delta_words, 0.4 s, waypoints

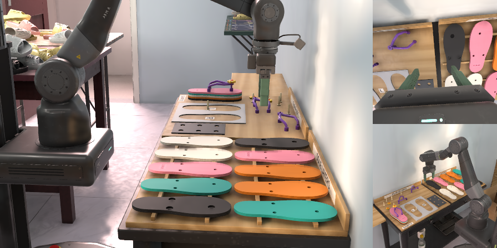R 203 331 1309, -1 100 0, -9 0 -100, 82. Base. Camera 459, 0 30 96, 100 1 0

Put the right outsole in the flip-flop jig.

R right 50 down 79 near 80 tipaway 0 B500500500
